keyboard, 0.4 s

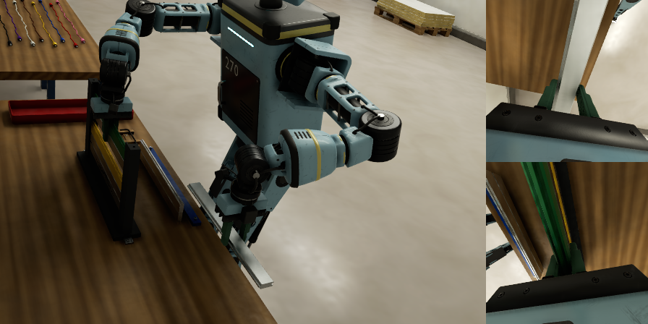R -262 742 1328, 0 100 1, -88 0 -47, 14. L 126 739 937, 0 100 0, 88 0 48, 38. Base. Camera 946, 10 49 87, 98 -20 0

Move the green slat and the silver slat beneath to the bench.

R> d1 r94 s1 x14 L> x38
